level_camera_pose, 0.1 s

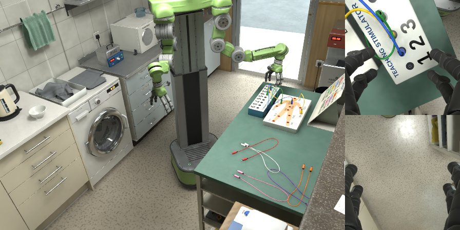R -164 1047 1596, 3 100 3, 71 0 -71, 126, tips 18 -74 147, 18 74 147, -18 74 147, -18 -74 147. L 639 1191 2017, -19 98 -10, -45 1 89, 79, tips 19 47 147, 18 -48 146, -18 -48 146, -18 48 146. Base. Camera 2111, -5 57 82, 100 9 0
R459762649503600503571500429126t500500500i500500500m500500500r500500500 L660798754481598490455501589079t500500500i500500500m500500500r500500500 B500500500

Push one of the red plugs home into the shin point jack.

L660796754481598490455501589079t500501499i500501500m500501500
